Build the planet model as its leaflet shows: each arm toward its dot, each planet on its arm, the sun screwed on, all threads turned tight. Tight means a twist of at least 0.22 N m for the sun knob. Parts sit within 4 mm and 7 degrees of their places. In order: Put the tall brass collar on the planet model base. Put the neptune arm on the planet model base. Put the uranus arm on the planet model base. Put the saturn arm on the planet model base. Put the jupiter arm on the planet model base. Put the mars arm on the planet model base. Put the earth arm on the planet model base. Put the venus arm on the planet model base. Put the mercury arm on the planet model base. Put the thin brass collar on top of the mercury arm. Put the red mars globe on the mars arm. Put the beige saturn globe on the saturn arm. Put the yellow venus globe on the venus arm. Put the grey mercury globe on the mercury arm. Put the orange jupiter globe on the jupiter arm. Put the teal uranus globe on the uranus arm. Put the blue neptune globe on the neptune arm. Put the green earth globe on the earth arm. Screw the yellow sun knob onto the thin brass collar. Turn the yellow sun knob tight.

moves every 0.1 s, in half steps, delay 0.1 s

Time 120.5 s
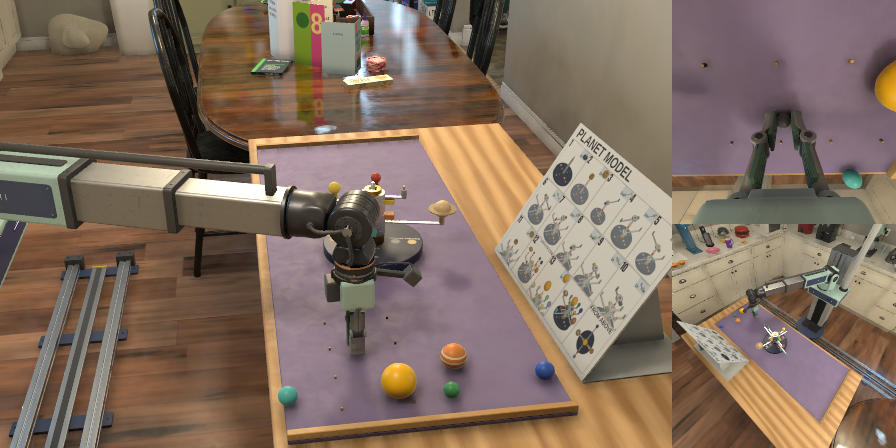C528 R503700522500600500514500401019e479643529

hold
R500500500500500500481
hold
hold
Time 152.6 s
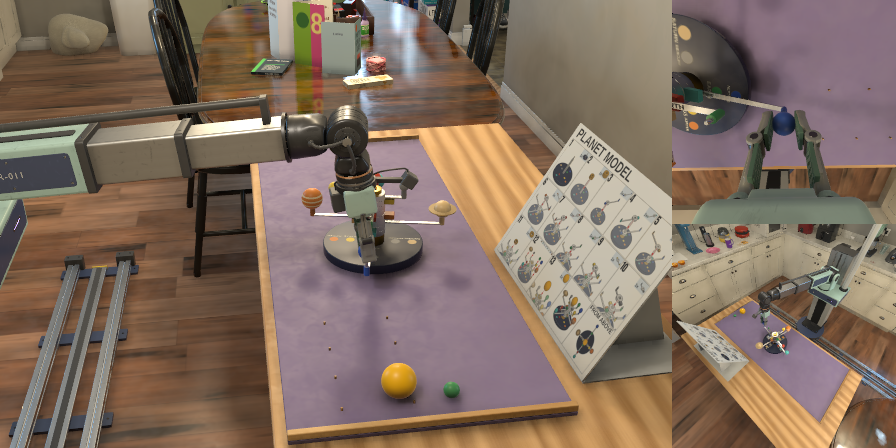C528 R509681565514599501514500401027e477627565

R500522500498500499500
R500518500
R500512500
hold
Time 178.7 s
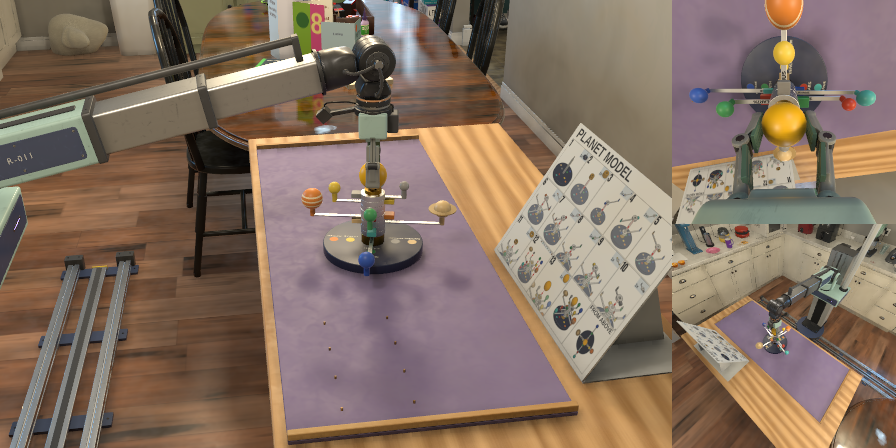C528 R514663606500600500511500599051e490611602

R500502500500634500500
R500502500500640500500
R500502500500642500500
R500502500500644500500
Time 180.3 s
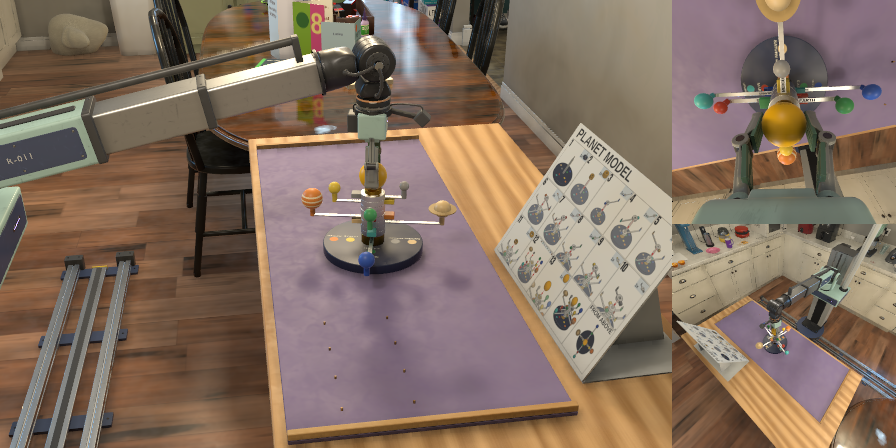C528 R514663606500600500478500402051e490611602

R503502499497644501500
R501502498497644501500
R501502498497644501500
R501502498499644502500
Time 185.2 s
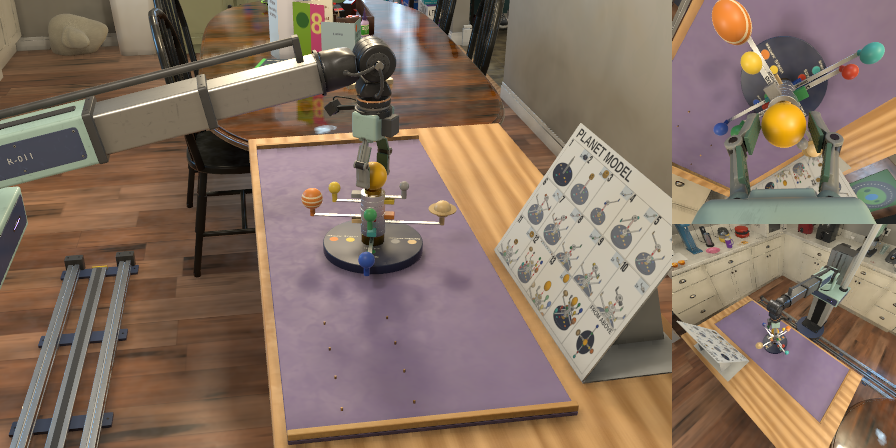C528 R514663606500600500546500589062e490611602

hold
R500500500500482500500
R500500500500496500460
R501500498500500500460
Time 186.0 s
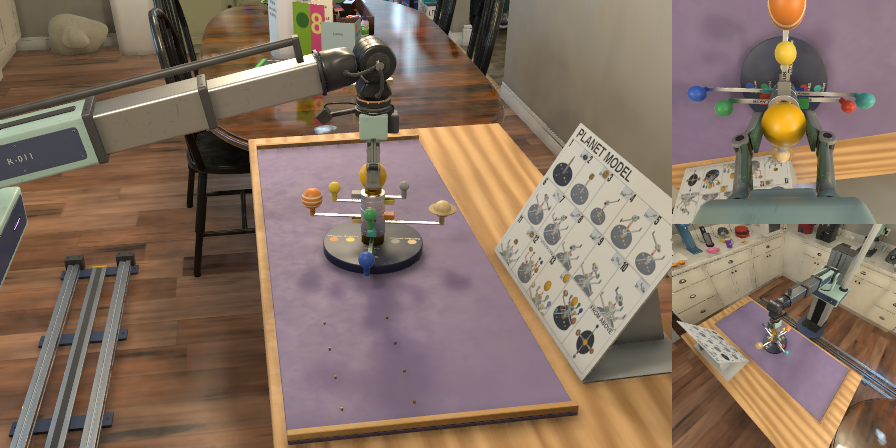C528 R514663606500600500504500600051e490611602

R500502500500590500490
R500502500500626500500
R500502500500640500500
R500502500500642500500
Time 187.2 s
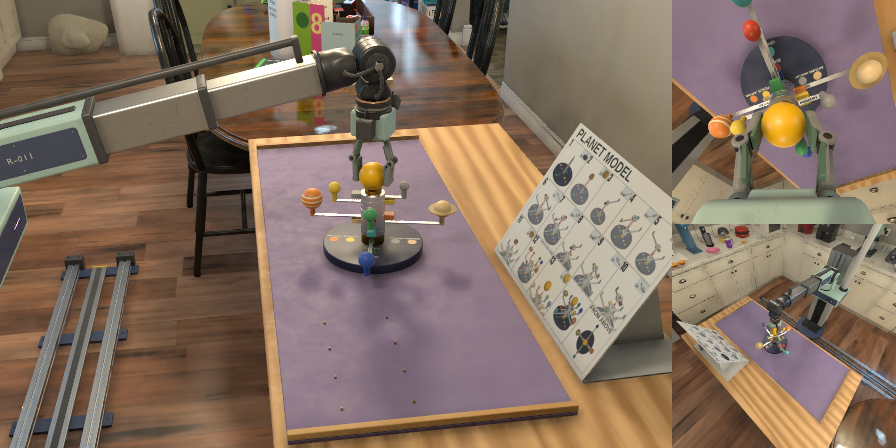C528 R514663606500600500586500449051e490611602

R502502501500644500500
R502502501500644500500
R502502501500644500500
R502502501498644499500
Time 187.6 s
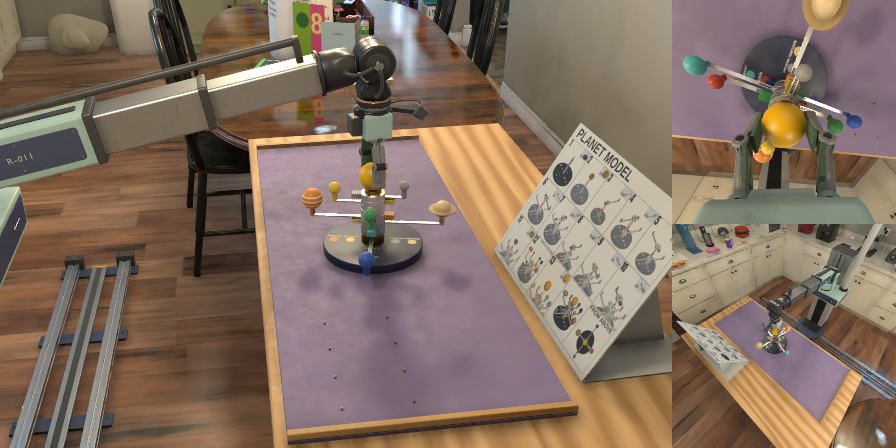C528 R514664606500600500520500402051e490611602

R502502501498644499500
R503502499498644499500
R503502499498644499500
R503502499499644502500
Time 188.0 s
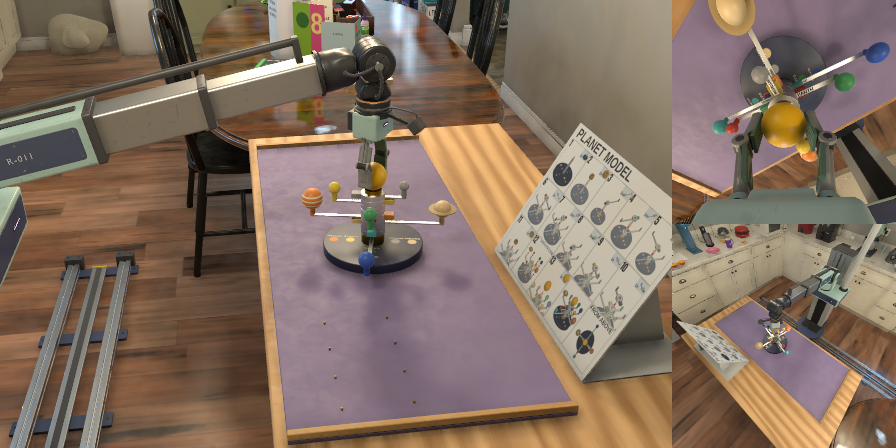C528 R514664606500600500441500419051e490611602

R503502499499644502500
R503502499499644502500
R503502499499644502500
R501502498499644502500
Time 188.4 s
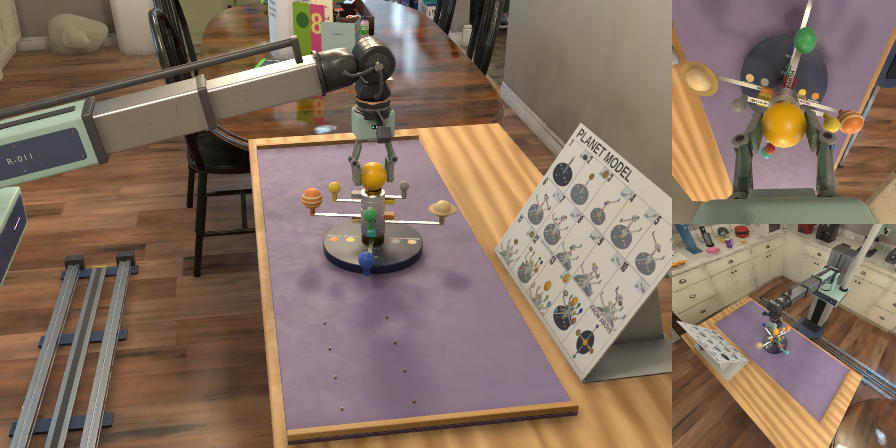C528 R514664606500600500401500489051e490611602

R501502498499644502500
R501502498499644502500
R501502498499636502500
R501502498499598502500
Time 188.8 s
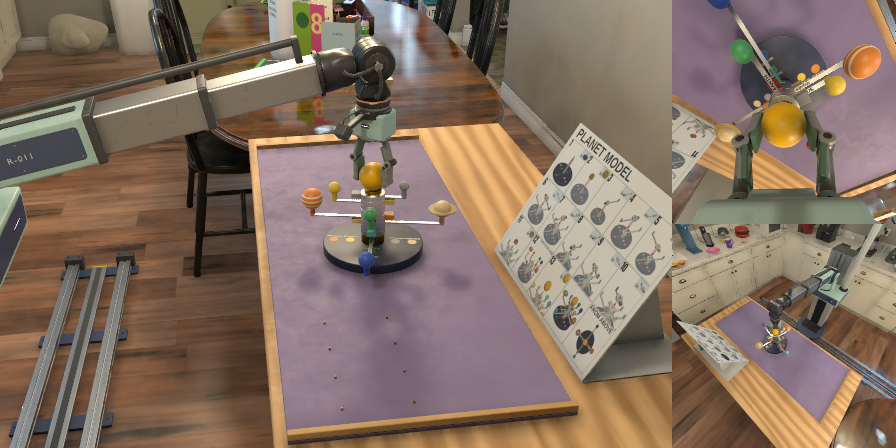C528 R514664606500600500425500566051e490611602

hold
hold
hold
hold
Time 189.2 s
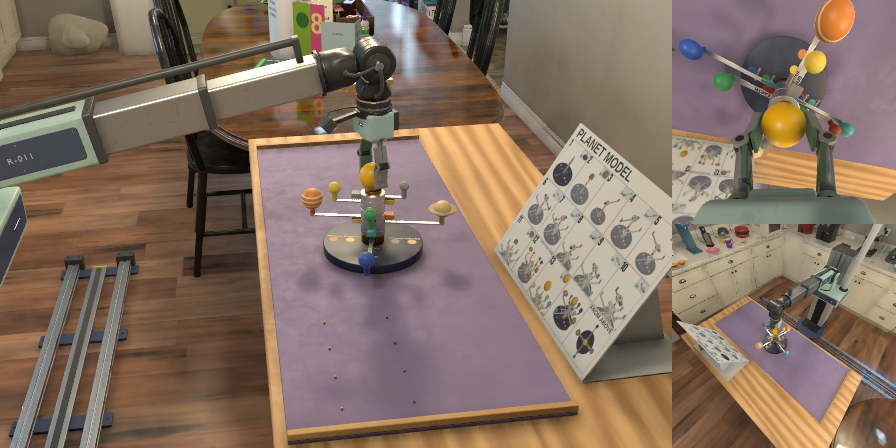C528 R514664606500600500459500591051e490611602

R501500498500500500500
R501500498500500500511
hold
hold
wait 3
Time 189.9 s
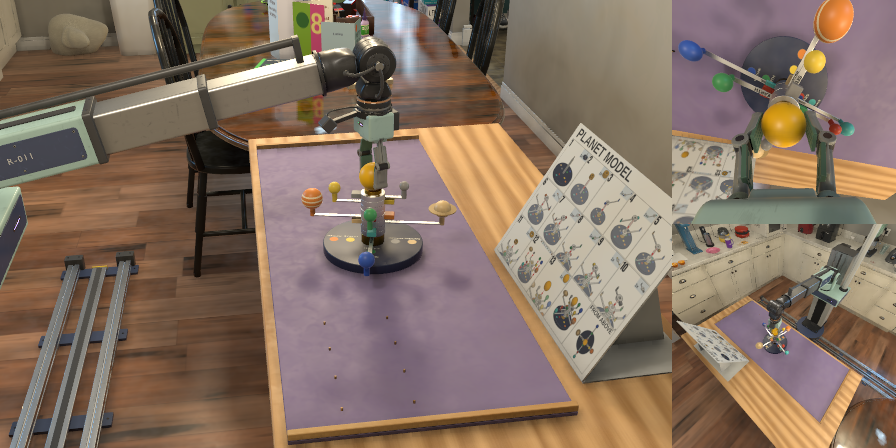C528 R514664606500600500460500592053e490611602

R499500502
hold
R499500502500476500500
R500500500500432500500
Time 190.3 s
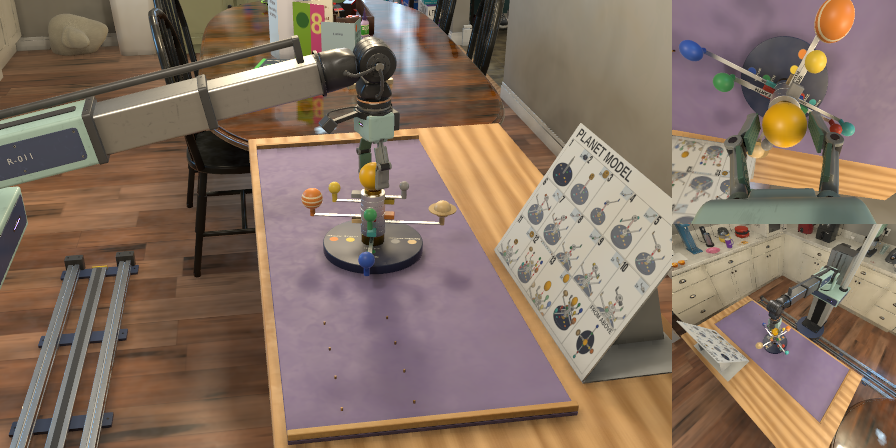C528 R514664606500600500460500592063e490611602

R500500500500390500500
R500500500502366501500
R500500500502358501500
R500500500502356501500
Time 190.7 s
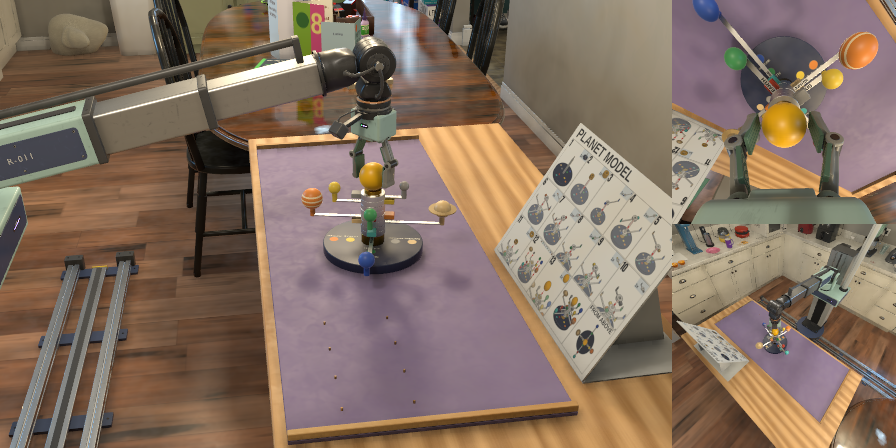C528 R514664606500600500421500561062e490611602

R500500500500356500500
R500500500500356500500
R500500500500356500500
R500500500500356500500
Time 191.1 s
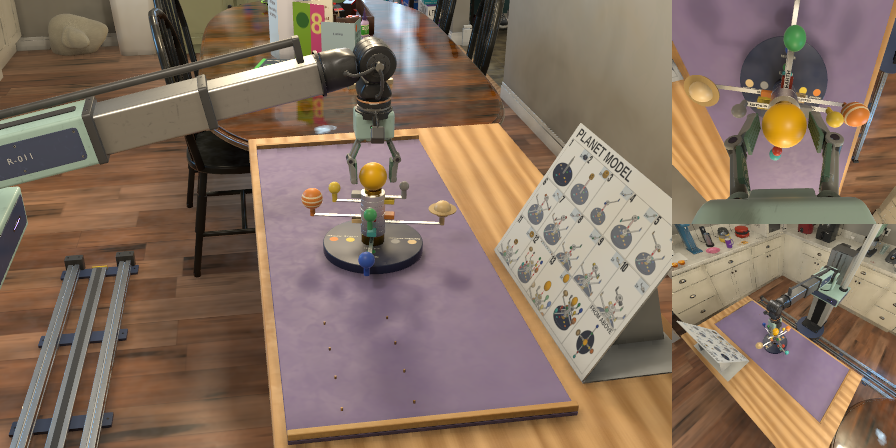C528 R514664606500600500402500482062e490611602

R500500500500358500500
R500500500500358500500
R500500500500358500500
R500500500502356501500
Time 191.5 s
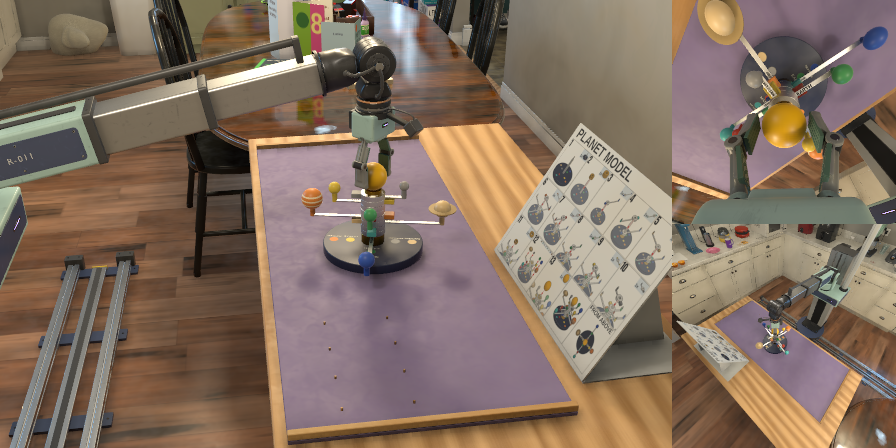C528 R514664606500600500447500415062e490611602

R500500500502356501500
R500500500500356500500
R500500500500356500500
R500500500500356500500
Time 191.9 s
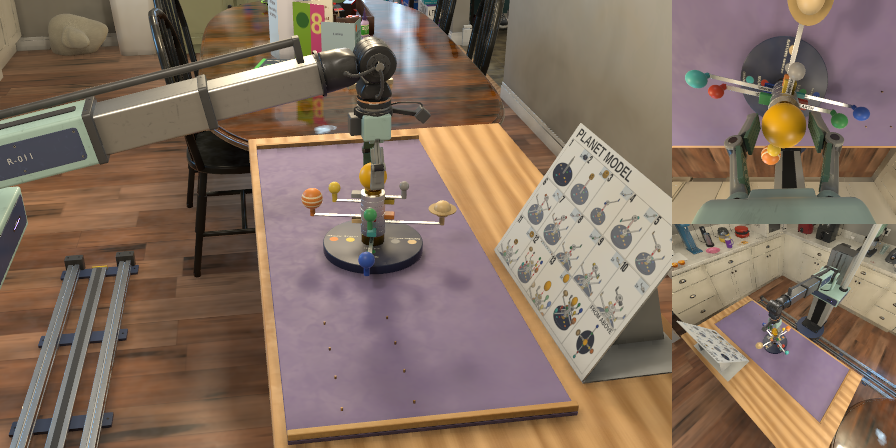C528 R514664606500600500527500404062e490611602

R500500500500356500500
R500500500500356500500
R500500500500356500500
R500500500500358500500
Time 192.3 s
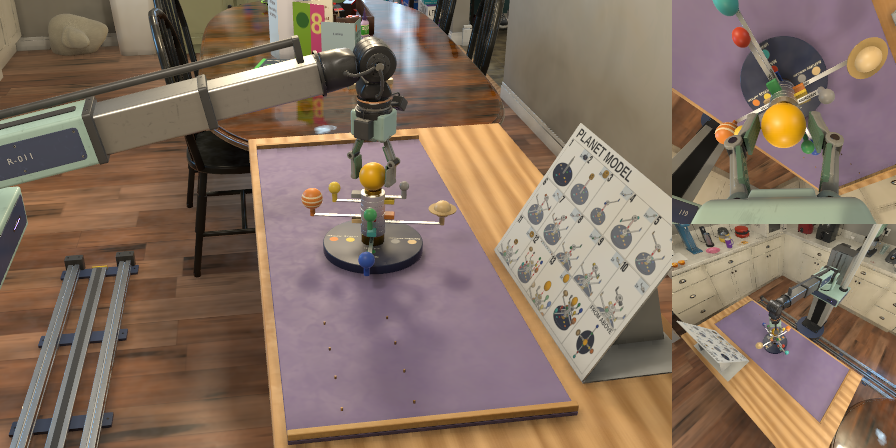C528 R514664606500600500589500455062e490611602

R500500500500358500500
R500500500500358500500
R500500500500356500500
R500500500500356500500
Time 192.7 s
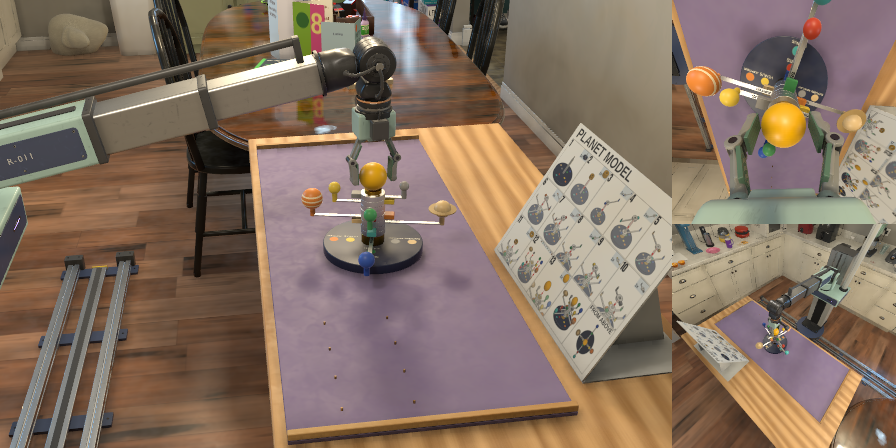C528 R514664606500600500594500535062e490611602

R500500500502356501500
R500500500502356501500
R500500500500382500500
R500500500500426500500
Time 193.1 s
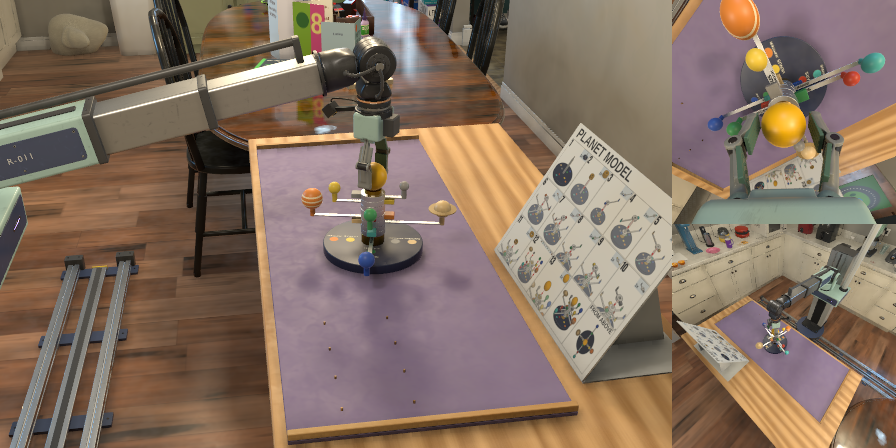C528 R514664606500600500537500593062e490611602

hold
R500500500500490500500
R500500500500498500460
R500500500500500500460
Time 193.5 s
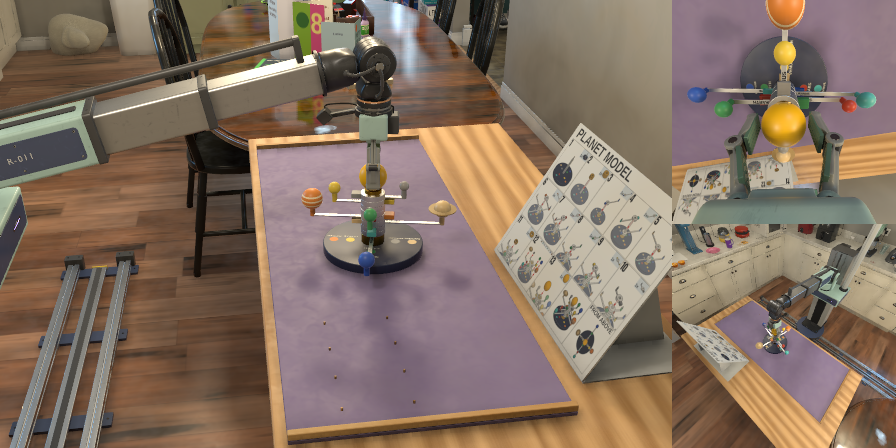C528 R514664606500600500505500600063e490611602

R500500500500500500460
R500500500500500500460
R500502500500500500490
R500502500500500500490
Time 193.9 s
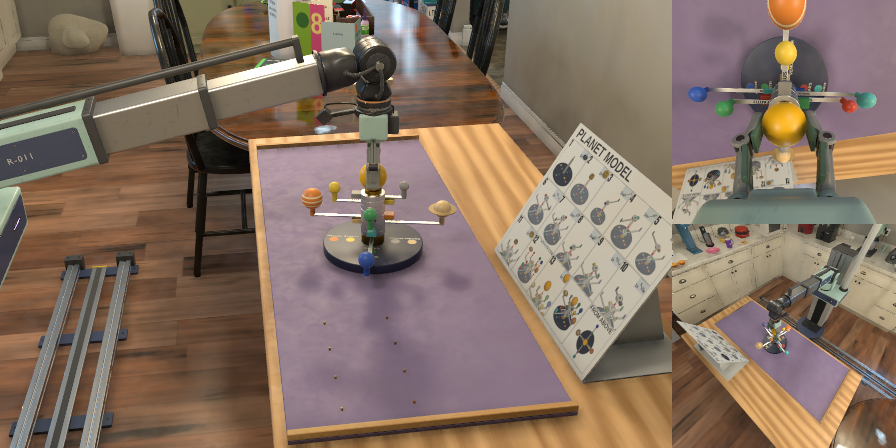C528 R514664606500600500505500600051e490611602

R500502500500526500490
R500502500500570500500
R500502500500610500500
R500502500500634500500
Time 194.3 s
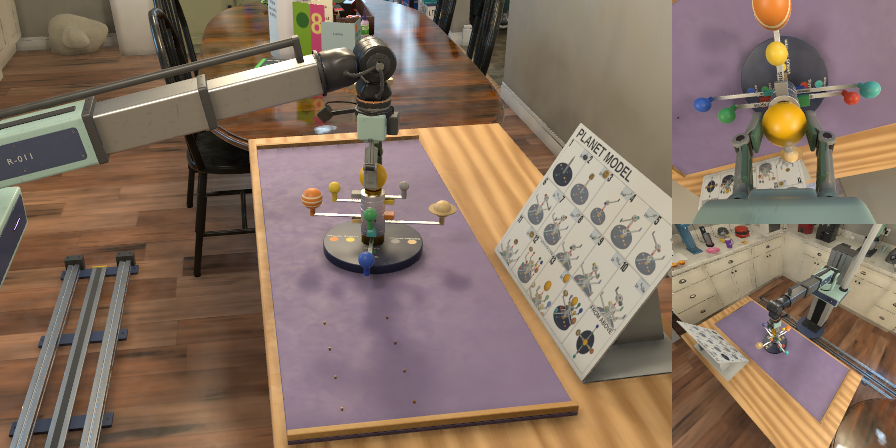C528 R514664606500600500526500597051e490611602

R500502500500640500500
R502502501500644500500
R502502501498644499500
R502502501498644499500
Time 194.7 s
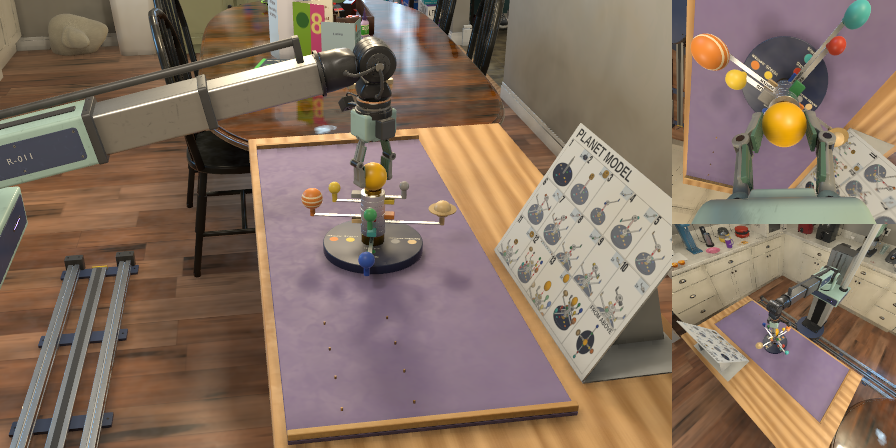C528 R514664606499600500588500548051e490611602

R502502501498644499500
R502502501500644500500
R502502501500644500500
R502502501500644500500
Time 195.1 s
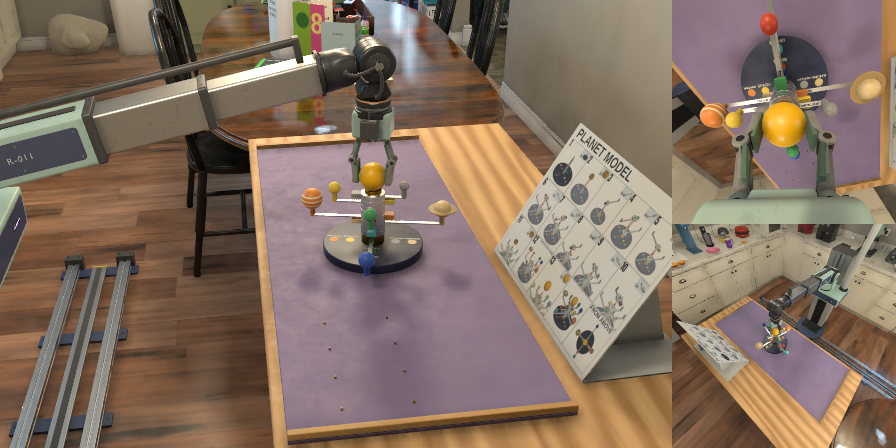C528 R514664606499600500594501467051e490611602

R502502501498644499500
R503502499498644499500
R503502499498644499500
R503502499498644499500
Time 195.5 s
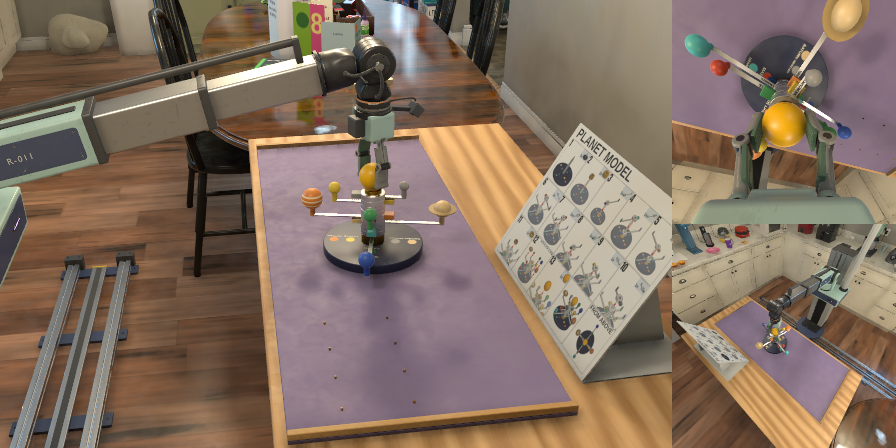C528 R514664606500600500539501408051e490611602

R503502499498644499500
R503502499497644501500
R501502498497644501500
R501502498497644501500
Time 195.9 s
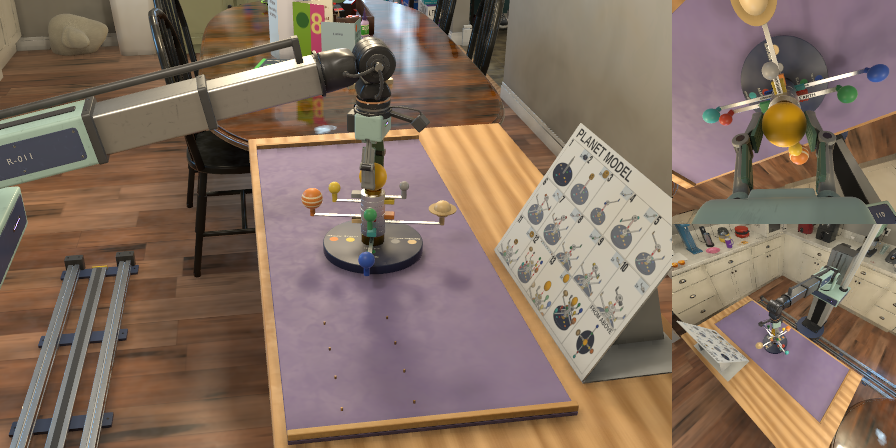C528 R514664606500600501458500409051e490611602

R501502498497644501500
R501502498497644501500
R501502498499644502500
R501502498499644502500
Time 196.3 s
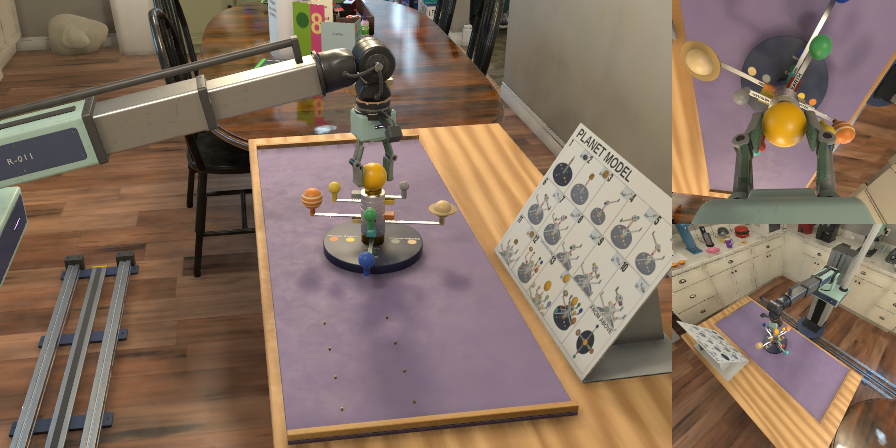C528 R514664606500600500405500470051e490611602

R501502498499644502500
R500502500499644502500
R500502500499644502500
R500502500499644502500
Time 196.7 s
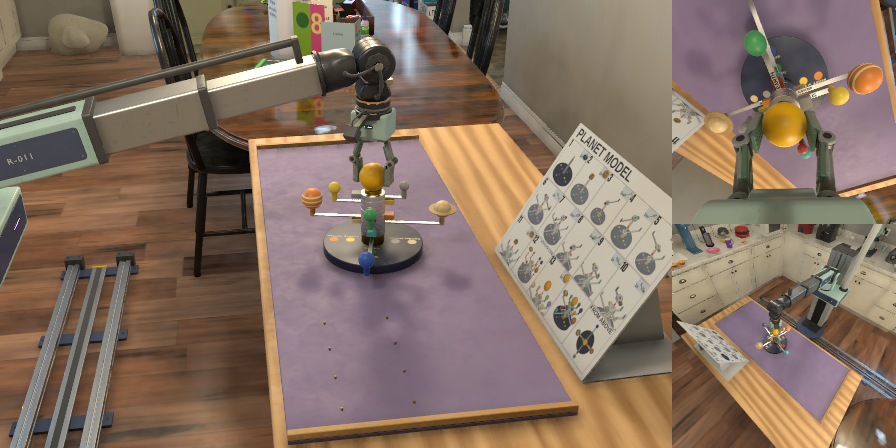C528 R514664606500600500414500550051e490611602

R500502500500618500500
R500502500500574500500
hold
hold
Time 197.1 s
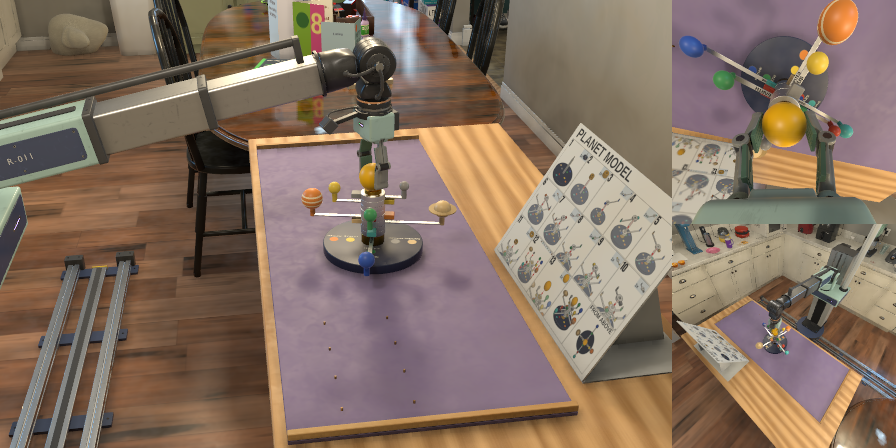C528 R514664606500600499459500591051e490611602

R500502500
hold
R500502500500500500511
hold
hold
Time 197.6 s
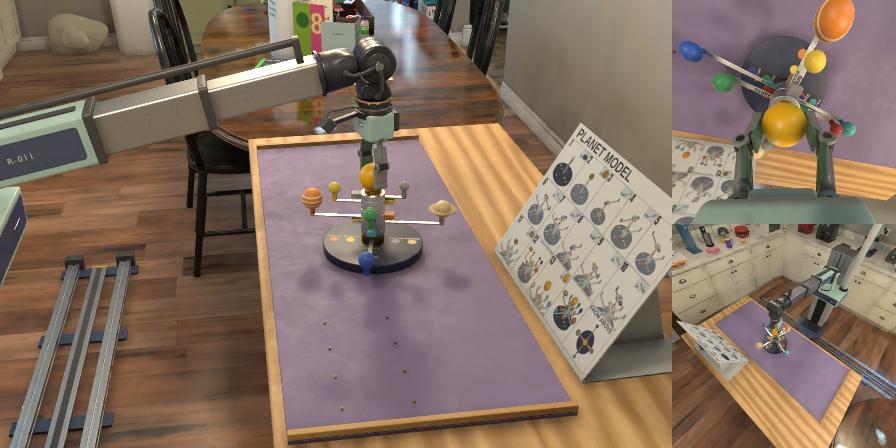C528 R514664606500600499461500592051e490611602

hold
R500500500500492500500
R500500500502454501500
R500500500502410501500
